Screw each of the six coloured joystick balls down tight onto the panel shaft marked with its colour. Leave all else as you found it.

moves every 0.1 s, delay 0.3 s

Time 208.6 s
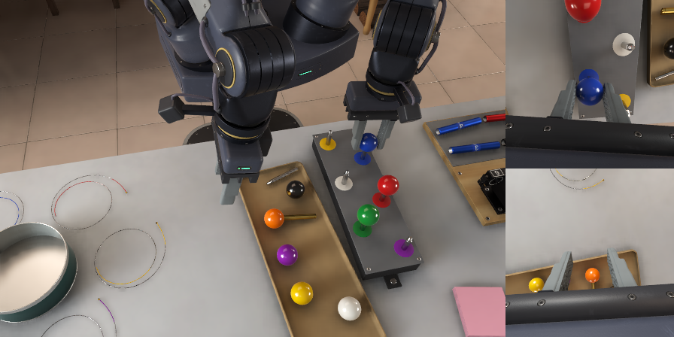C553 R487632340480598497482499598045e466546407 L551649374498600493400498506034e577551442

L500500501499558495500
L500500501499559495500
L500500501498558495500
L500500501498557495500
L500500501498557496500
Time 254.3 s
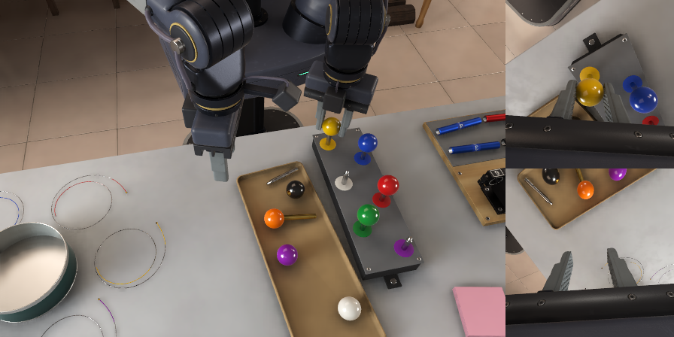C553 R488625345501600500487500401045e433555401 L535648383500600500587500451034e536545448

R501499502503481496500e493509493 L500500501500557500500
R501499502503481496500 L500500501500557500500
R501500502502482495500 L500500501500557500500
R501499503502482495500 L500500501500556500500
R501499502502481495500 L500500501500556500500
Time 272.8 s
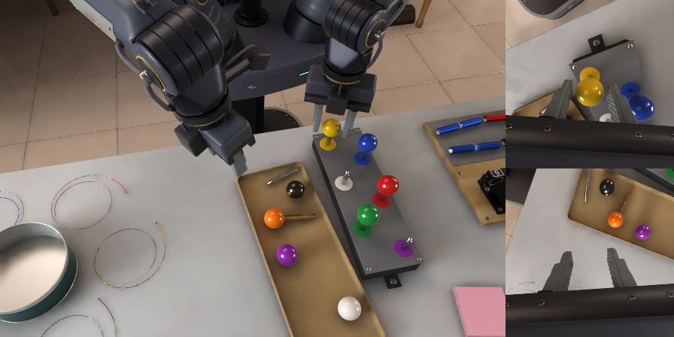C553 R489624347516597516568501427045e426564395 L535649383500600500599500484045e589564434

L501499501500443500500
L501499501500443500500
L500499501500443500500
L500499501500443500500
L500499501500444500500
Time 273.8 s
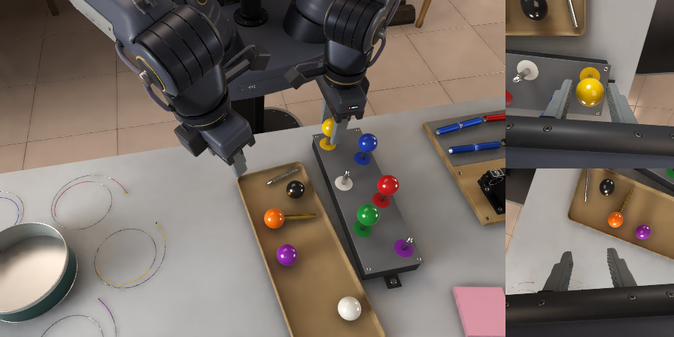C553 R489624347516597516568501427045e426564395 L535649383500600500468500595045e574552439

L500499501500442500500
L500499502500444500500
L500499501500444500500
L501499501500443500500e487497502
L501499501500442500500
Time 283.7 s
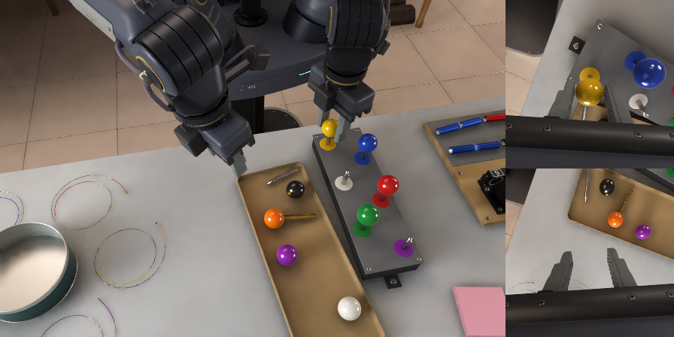C553 R489624347516597516568501427045e427564394 L535649383499600500559501420034e540545447

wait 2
L501500501499523500500
L501500501499546500500
L501500501500556500500
L500500501500557500500
L500500501499557500500
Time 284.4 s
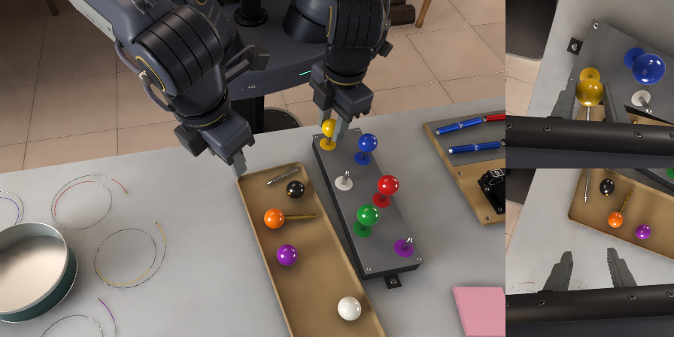C553 R489624347516597516568501427045e427564394 L535649383500600500551500414034e541545447

L500500501499557500500
L500500501500558500500
L500500501500557501500
L500500501500556501500
L500500501500558500500
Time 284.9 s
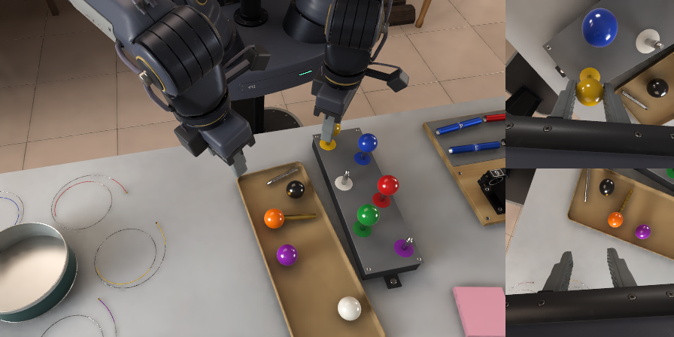C553 R489624347516597516568501427045e426564394 L535649383500600500444501417034e552545445

L500500501500557500500
L500500501500557501500
L500500502500558501500
L500500502500557500500
L500500502500557500500
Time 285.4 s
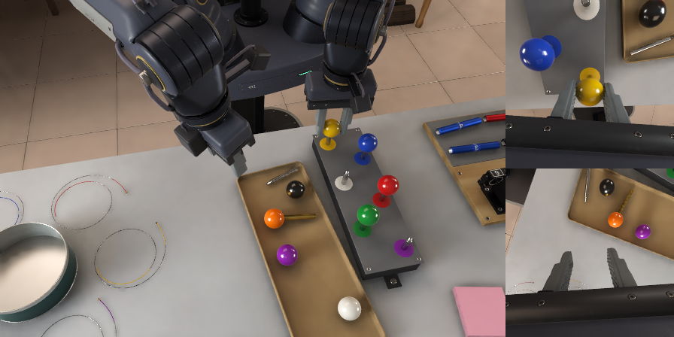C553 R489624347516597516568501427045e426564395 L535649383501600500400501493034e561547443

L500500501500557501500
L500500501500558500500
L500500501500557500500
L501500501501556500500
L500500501500557500500
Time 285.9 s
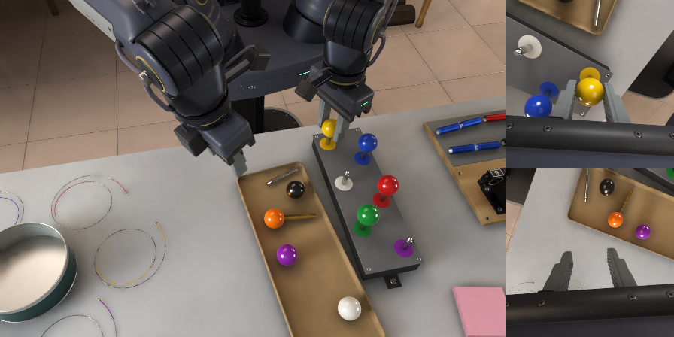C553 R489624347516597516568501427045e426564395 L535649383500600500452500588034e570550441

L500500501500556500500
L500500501501557500500
L500500501500558500500
L500500501500557500500
L500500501500557500500
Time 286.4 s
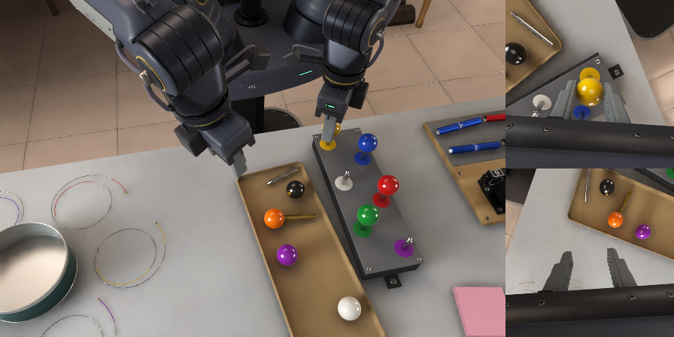C553 R489624347516597516568501427045e426564395 L535649383500600500550500587034e578554438

L500500501500559500500
L500500501500558500500
L500500501500554501500
L500500502500535501500
L500500501500515500500
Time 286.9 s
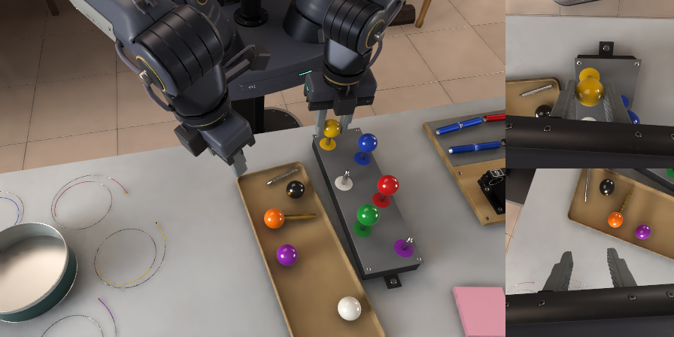C553 R489624347516597516568501427045e426564395 L535649383500600500600500503035e585560436

L500500501e503504498
hold
hold
L500500501500501500511
hold
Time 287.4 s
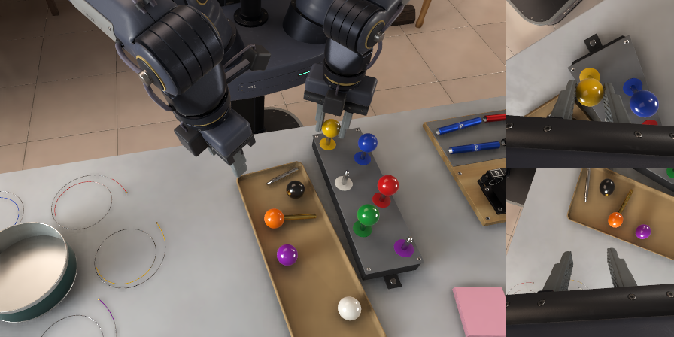C553 R489624347516597516568501427045e426564395 L535649383500600500593500463034e588564434

hold
hold
hold
hold
R504504497 L501493501499497500500
R510509492 L501486501499493500500
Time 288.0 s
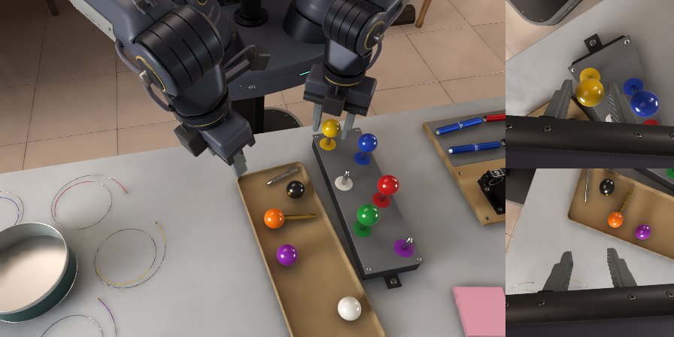C553 R489624347516597516568501427045e426564395 L535650383500600500593500463045e588564434

R518517484499500501500e514519478 L502476502500489500500
R524524477 L505470503500485500500
R528529473498499501500 L514472507500482500500
R530530471498499501500 L524479510500482500500
R530529472498499501500 L526490511500486500500
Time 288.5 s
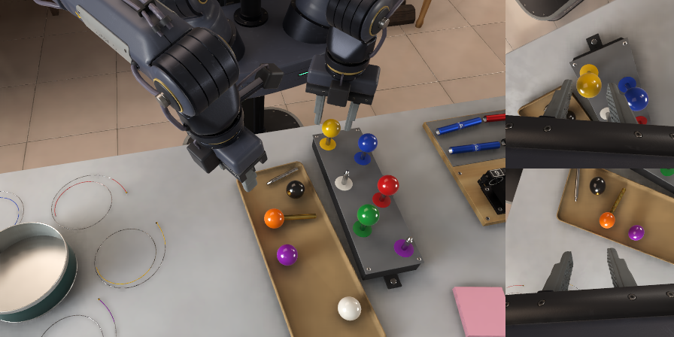C553 R494630342515598516568501427045e429568390 L536643383500600500596500474045e588561436

R528528473498500501500 L522496510500487500500
R520521480497500501500 L512499506500473500500
R513513488 L504499503500458500500
R506505494 L499499501500468500500
L500499501500487500500
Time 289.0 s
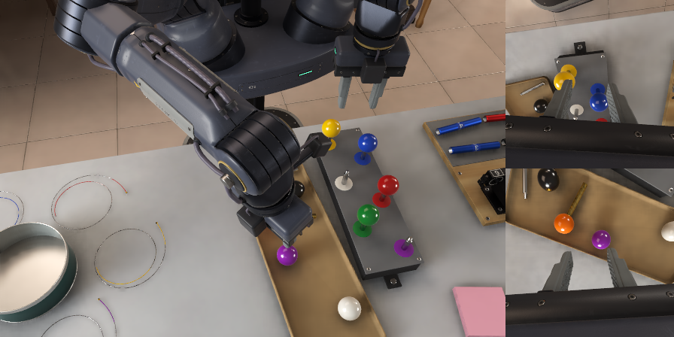C553 R507644328513598514569501428045e446581376 L545636387500600500600500499045e591555447

L500500501
hold
hold
L500499501500500500500
R500502501
R501508502500498501500
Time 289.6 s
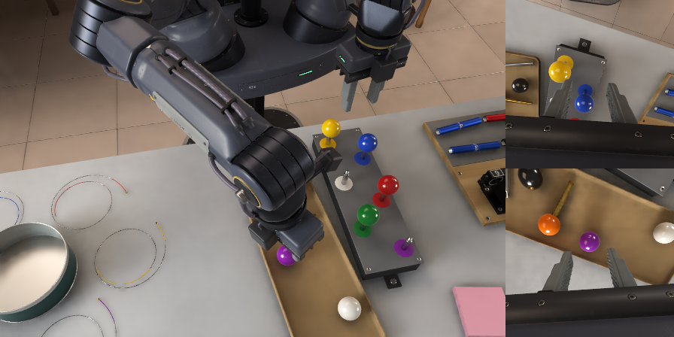C553 R511648324513598512569500428045e450585374 L546635388500600500592500539045e589552449

R502517503500497501500
R504526504500497501500
R503528505
R503525505500499500500
R502517504
R501511502e499510497
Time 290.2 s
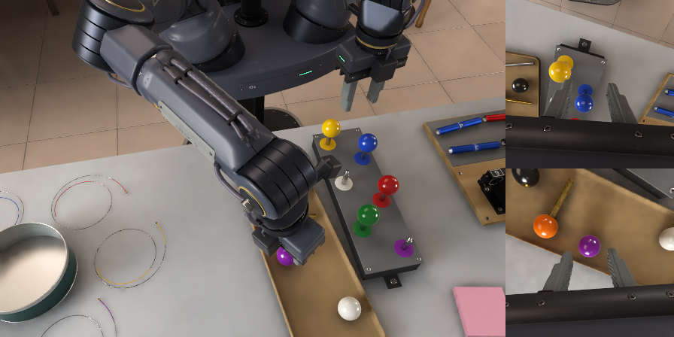C553 R512654325511598513571501430045e451587373 L546635388500600500592500539045e589552449

R500505501500500500460 L500499501500499501500
R500502501500500500460 L500498500499498503500
R500499502500500500460 L499495499498495507500
L497493499498492512500
R500499501 L496491498497491515500
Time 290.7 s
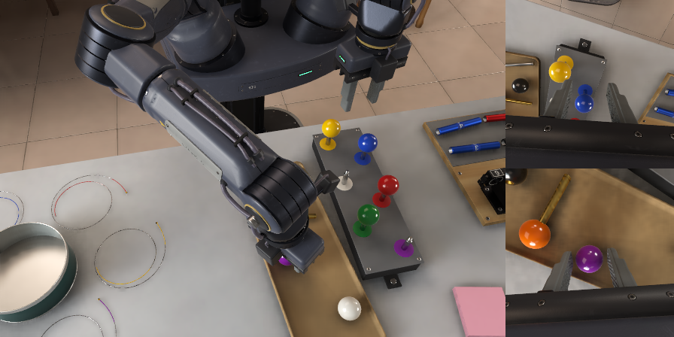C553 R513663326511598513572501431045e450592372 L546635388500600500592500539045e589553449

R500499501500500500465 L496489497497490516500
R500499501 L496489497498489516500
L497489497499489516500
L497489497500490517500
L497488498500490517500
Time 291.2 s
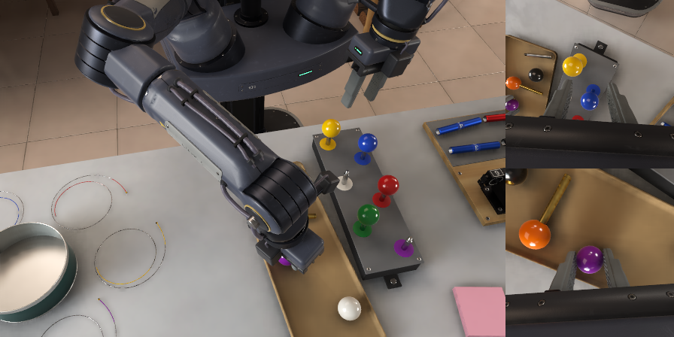C553 R513663326511598513572501431034e450592372 L545632386479598495583520551045e595552455

R500497500 L496488497500490518500
R500493500 L496488497501490518500
R499483500 L497488498502491517500
R499470500 L497487498502492518500
R501462502501502498500 L497488498502492518500
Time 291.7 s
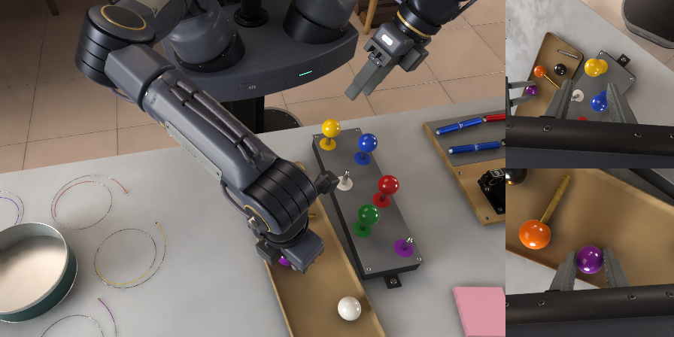C553 R513663326511598513572501431034e450591372 L543626384453587488563543565045e602554461

R506459506504504495500 L497488497503492518500
R511461512507507493500 L497487498504493518500
R516466517510508491500 L497487498504493518500
R518470520512509489500 L498487498504493518500
R519471521513510488500 L497487497504494518500
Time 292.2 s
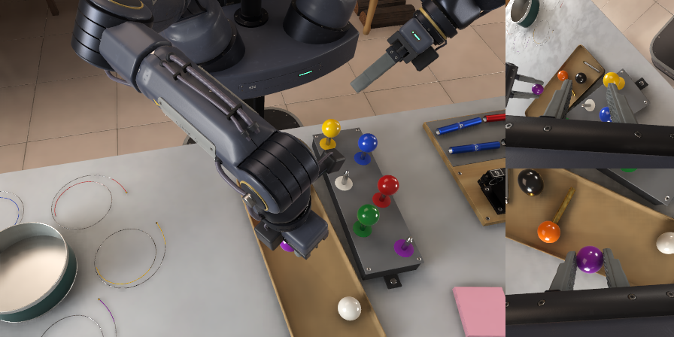C553 R514648327515598515570500429034e450585374 L542620383430569482536555575045e609560464

R520470521513510489500 L498487497505495518500
R520470521514510490500e495503499 L498486498505496519500
R519470521514509490500 L499486498505496518500
R519470521515509490500 L498486498506496518500
R519469521515509490500 L498486498506497519500
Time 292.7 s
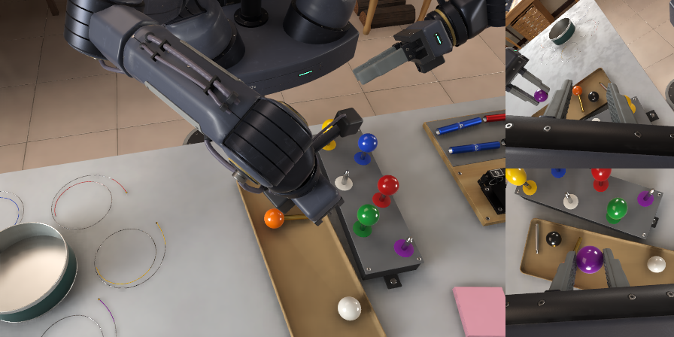C553 R523632336536588530558504418034e448583375 L540613381413545478508556583045e617568465

R519469521515508490500 L499486498506498519500
R519469520515507490500 L500486498506498518500
R519469520516507491500 L499486499506499518500
R518470519516507491500 L496487498506500517500
R517470519516506491500 L491488497505500516500
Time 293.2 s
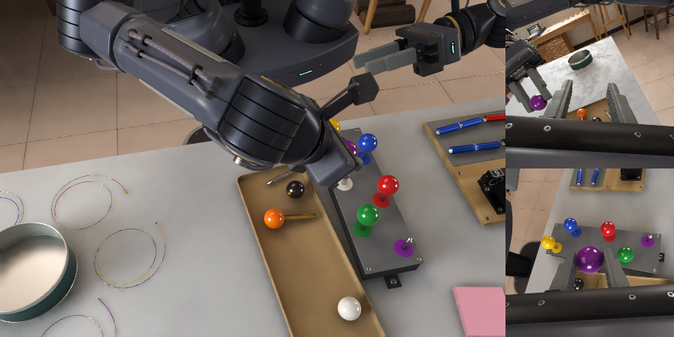C553 R533616346556570543546517413034e445583376 L540606379404517476486545588045e624579465

R514474516514505493500 L487490496503500511500
R510481512510503495500 L485494496502500506500
R506489508506502497500 L488497498
R502495504
L498499501
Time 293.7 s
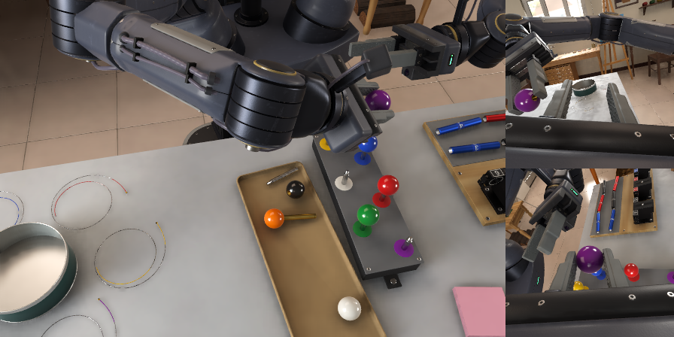C553 R543601356571547552540535415034e443584376 L537600377403492476474531592045e627590461

hold
hold
hold
R498501502497500499500 L499501501499498498500
R496503503495502499500 L498502501498495496500
R493506504491503499500 L496504501497491493500
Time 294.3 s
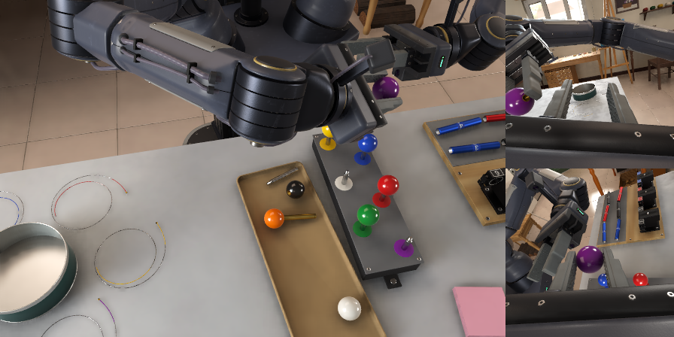C553 R544598357573543554539538416034e442584376 L534599376404491476474529592045e627591459

R491509505487504498500 L496507501497488490500
R490511505484505498500e474492512 L496509501497487488500
R489511505483506498500 L495509501497486486500
R488511506483505499500 L495510501497486485500
R487511506483505500500 L496509502496486485500
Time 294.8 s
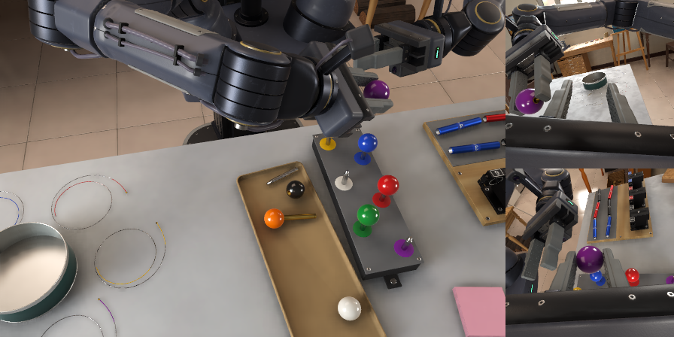C553 R542602359576548543536524410034e436581379 L533602376407500463465537586045e627588463

R488511505484505500500 L497510502497487485500
R490510505485504500500 L497509502497487485500
R492507504489503501500 L496509501498487485500
R495504503492502501500 L496509502498488485500
R497501501 L497509502499488485500
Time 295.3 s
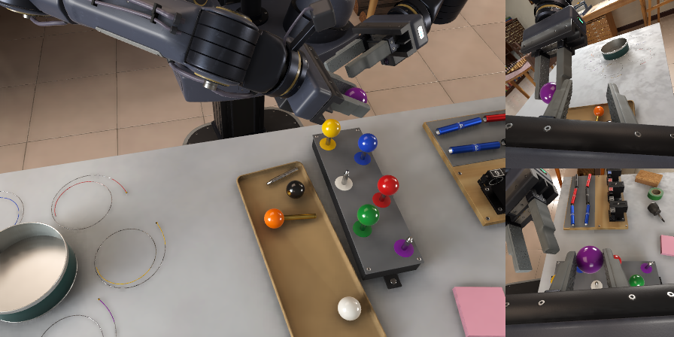C553 R536608361580557520527496404034e423575388 L531607377422520441457552574045e625578470

R499500501 L497509503499488484500
L497508503500489483500
L497508503500489483500
L498508503500489484500
L499509504501489483500e460471497
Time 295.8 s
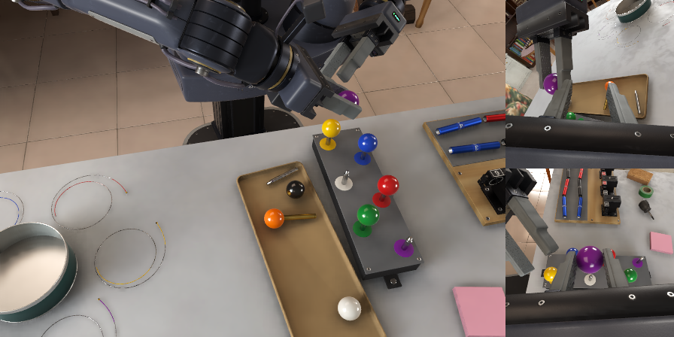C553 R534610362579559513525487404034e419571392 L529612377444536425459566563045e616564471

L499507503501489483500
L498508503502490483500
L498510499502491485500
L498512495502493488500
L498512491501495492500
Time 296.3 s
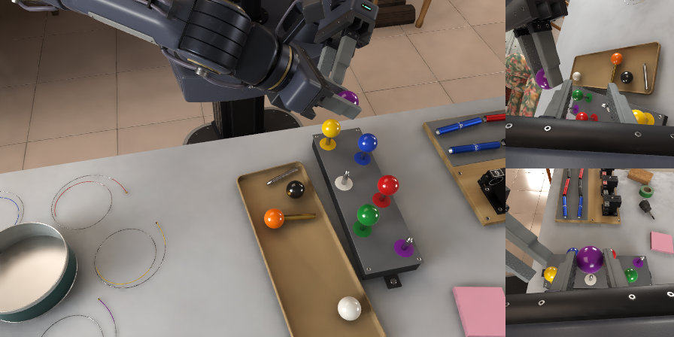C553 R534610362579559513525487404034e419571392 L528617378473550417468576556045e596547470

L498509490
L499505494500499499500
hold
hold
hold
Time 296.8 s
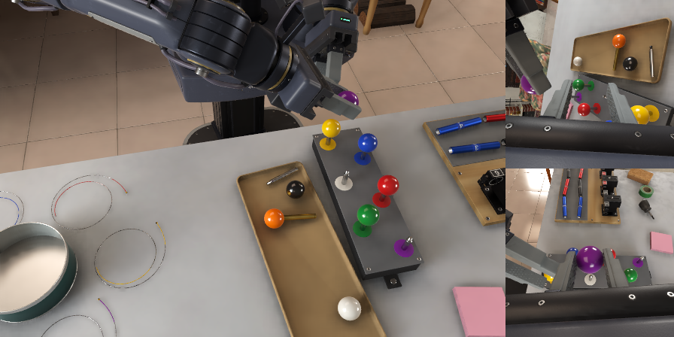C553 R534610362579559513525487404034e419571392 L527622375489554417475580555045e589547459

R503496499498501500500 L503497500498499502500
R507491496495502501500 L506494499496498504500
R513485492491504503500 L510490498493495507500
R518480488487505504500 L514486498490493509500
R520477486486506504500 L517484497488493512500
R519477486486506504500 L518483497487493513500e517509503
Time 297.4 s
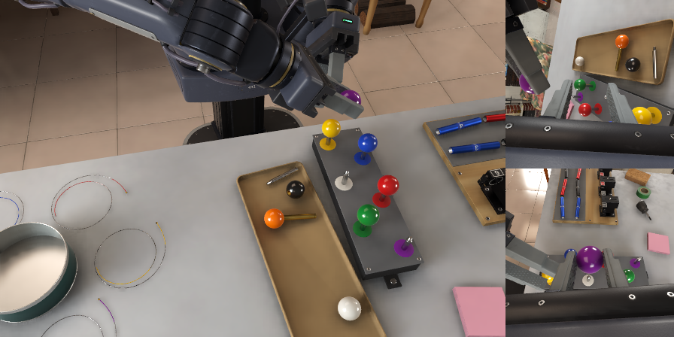C553 R535609361579560510524485404034e420570393 L528622374489552415472580553045e589547459

R515482489489504504500 L518484497487493513500e518512500
R509489493493503503500 L517484497487494513500e517512500
R504494497 L516483497487495513500e517513500
L516482497487496514500e518514499
L517483497487496514500e519516498
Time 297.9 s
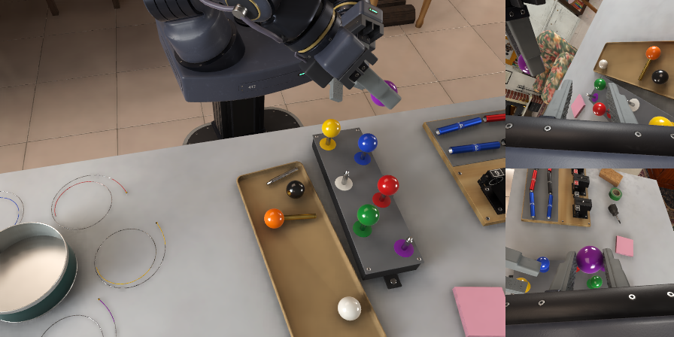C553 R544598354575566490518466408034e431559397 L536614372491532406450581532045e596551461

R499500501 L518483497487496514500e519518497
L517484498487497514500
L517483498486498514500
L517483499486499514500
L517483499486499514500
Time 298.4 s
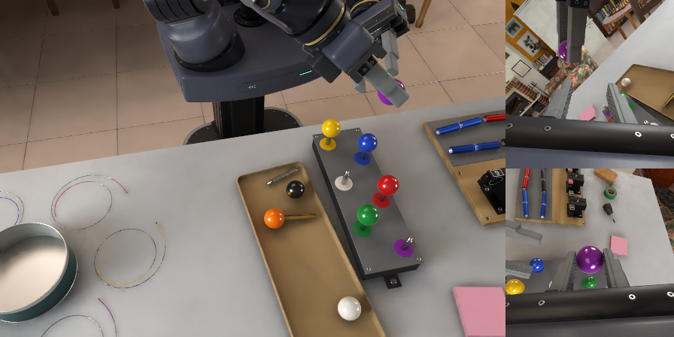C553 R545597353574566487516463408034e433558397 L545606370494508401429570510045e605558461

L517483499487500513500
L517483497487500513500e519527498
L515483493488501512500e517526496
L512485489490501510500
L507488487493501505500
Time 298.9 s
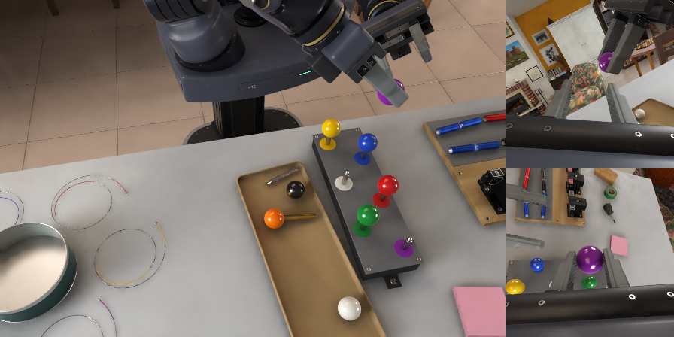C553 R545597353574566487516463408034e433558397 L554597368497484401414550494045e615568460

L503492487
L500495492499500501500
hold
hold
hold
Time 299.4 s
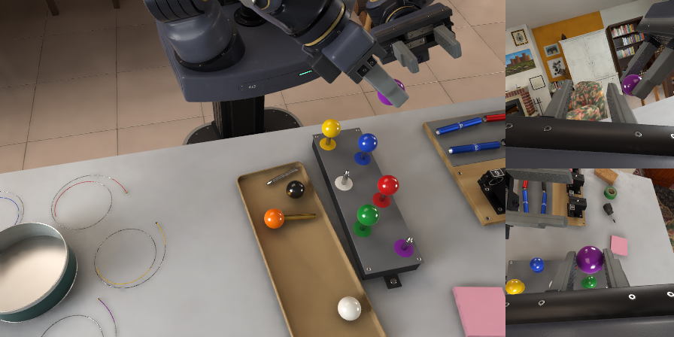C553 R545597353574566487516464408034e433558397 L560590362499469405407536489045e620577458

R500502501499497500500 L499501500502501499500
R500505502498493501500 L499502499505503498500
R501508503496489501500 L498504497510506498500
R501511504495485501500 L497505496514508497500
R501514504494482500500 L496506496516509497500
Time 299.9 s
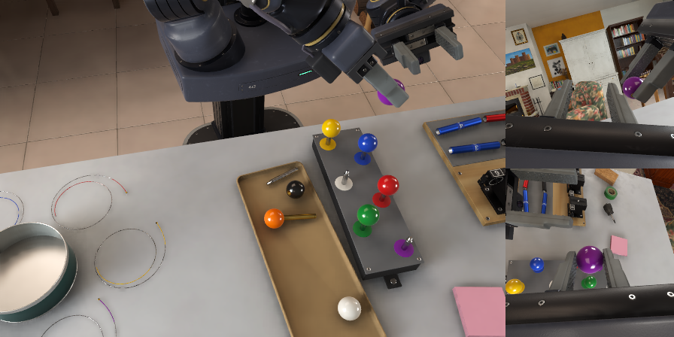C553 R545598353574566487518463409034e433558397 L559590362499470405407536490045e619576457

R501515503494481500500 L496507496516510497500
R501515504494481500500 L496508497516510497500
R501514504494481499500 L497508497517510496500
R501514504494482498500 L497507497517510496500
R501514504494482498500 L497507497517510496500
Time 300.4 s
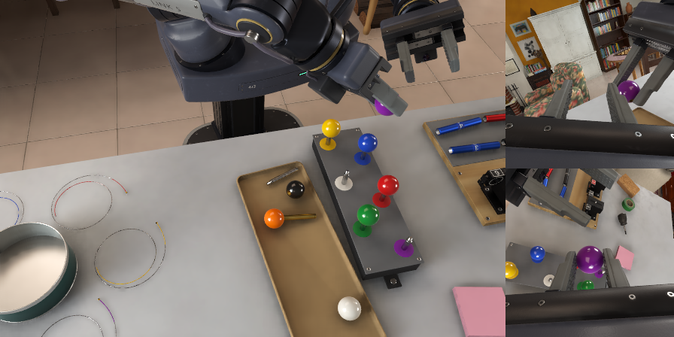C553 R546604354574567502542456421034e433568388 L558593359484493401409541511045e616566469

R501515504494481498500 L496508497517510497500
R501514504495481497500 L496507498516510497500
R500515504495481496500 L497507499517510496500
R500514504494482495500 L497507499517510496500
R501514504494482495500e511528487 L497506499517510496500
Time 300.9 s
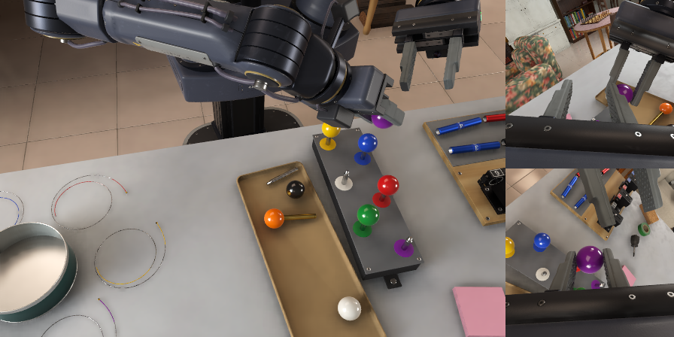C553 R547612356572566520564447444034e435580380 L557598357468523408416539539045e609556476

R501514504495482494500e512528488 L498507500517510497500
R501514504496482494500 L498506500516510497500
R500512504496483494500 L498507500517510496500
R500509503496488495500 L497506500517510496500
R500506502498492496500 L497506500517510496500
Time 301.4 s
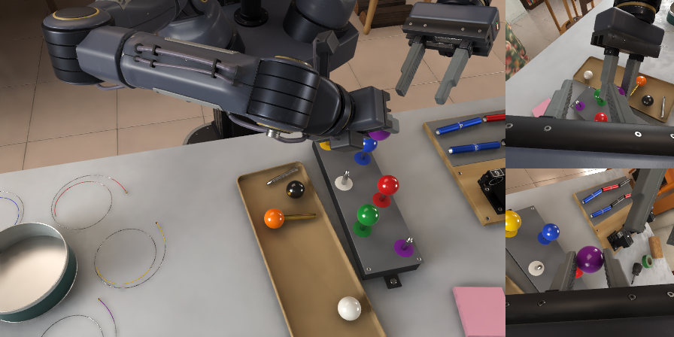C553 R547620357568563537573437473034e439594373 L555601356455551426428528563045e601550472

R500503502499496498500 L498506501516510497500
L499506501516510497500
L499505501516510497500
L498505500517510496500
L498505500516510496500
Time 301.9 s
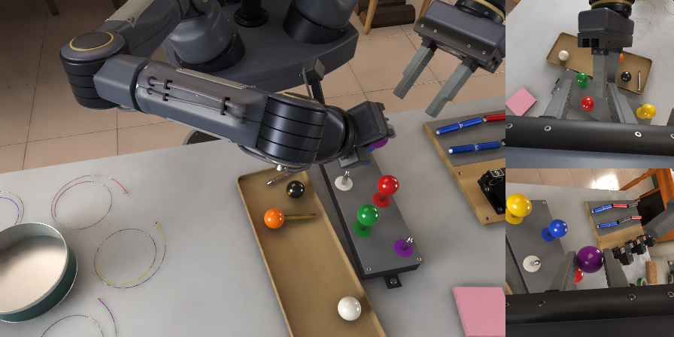C553 R547624358565560547571430490034e443601370 L554605355449571451441513580045e598553459

L498505501516510497500
L499504502517510497500
L499505502517510497500
L496508502514509497500
L494512503511507497500
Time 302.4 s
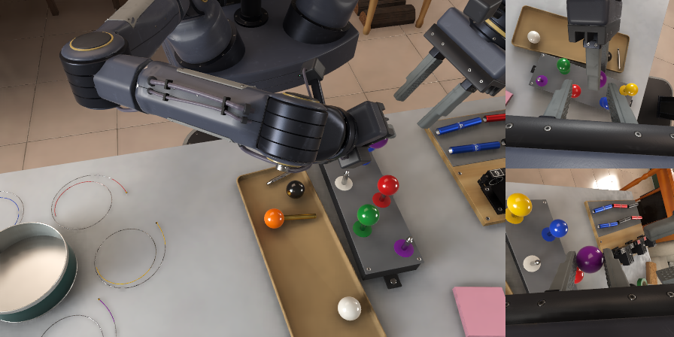C553 R547624358565560547571430491034e443601370 L554608355448584487458489590045e593561441

L493514504507504498500
L493513504504502500500
L496508503
R500499501 L499502501500500500500
L500499501
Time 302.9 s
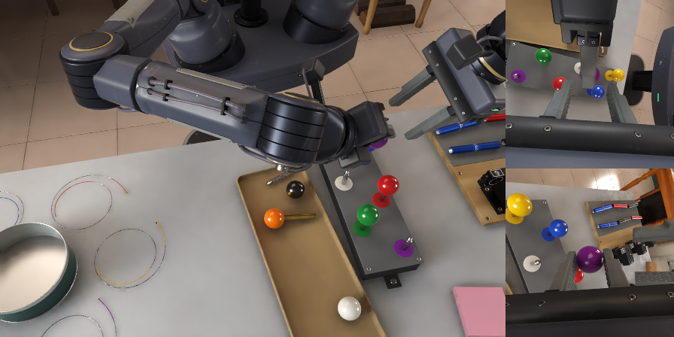C553 R547624358565560547571430491034e443601370 L552613355452587513469470590045e584571426

hold
hold
L498503502500499499500
L496507503501497498500
L493512504502496497500
L492516504502496498500
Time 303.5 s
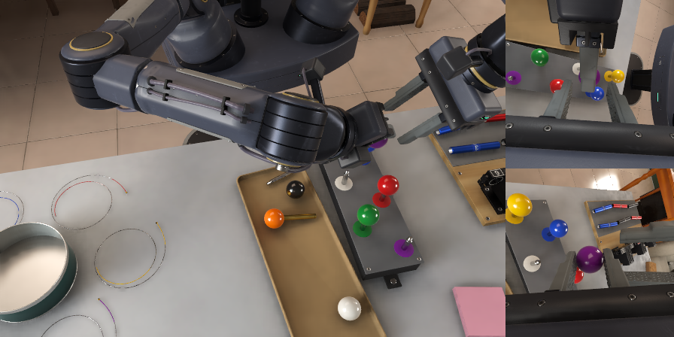C553 R547624358565560547571430491034e443601371 L551615356452587514470468590045e584571426

L490518504501498499500
L491516504
L493512503
L496508502
hold
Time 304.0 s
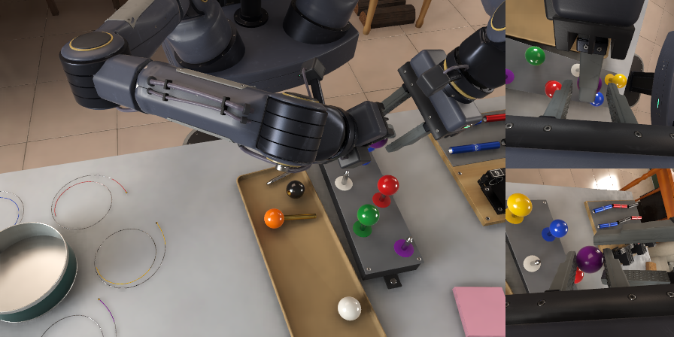C553 R547624358565560547571430491034e443601370 L547622357454588514464467587045e585570427

hold
L500499502500500500460
L500499502500500500460
L500499502500500500460
L500499501500500500461
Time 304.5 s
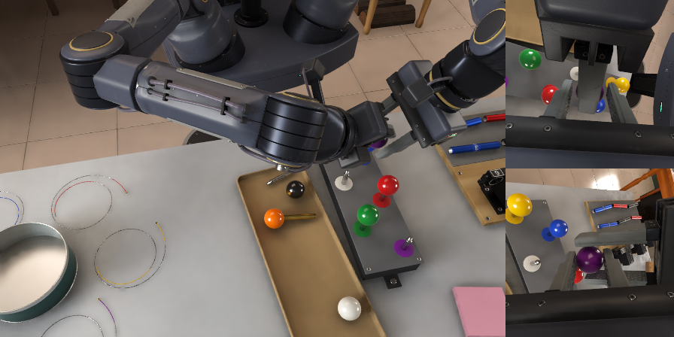C553 R547624358565560547571430491034e443601370 L545626357454588514464467587045e585570427

hold
hold
R500499501500500500511
hold
hold
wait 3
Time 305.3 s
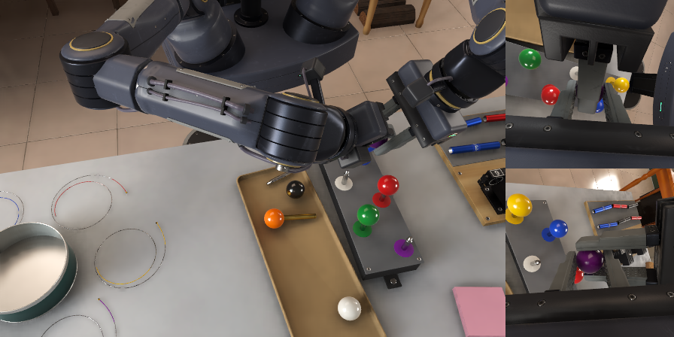C553 R547624358565560548571430491034e443601370 L545626358455588514464467587034e585570427

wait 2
R496496498
R491492495
R484485490499500501500
R479482486499500502500 L500500501499500499500
R476484485499502505500 L502501497497499498500
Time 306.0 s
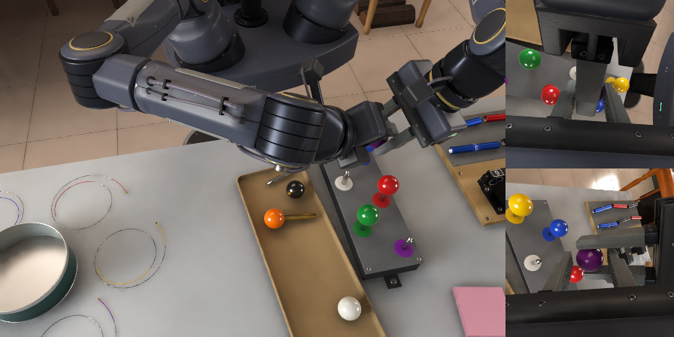C553 R546623357565560548571430491045e443600371 L545626358455588514464467587034e585570427

R475489486498504509500 L505504491495499496500
R475496488497505514500 L510507482491498493500
R475501489496506517500 L513510475487497491500
R475502490495508518500 L515512470485496489500
R476501491494508518500 L515512469485496488500
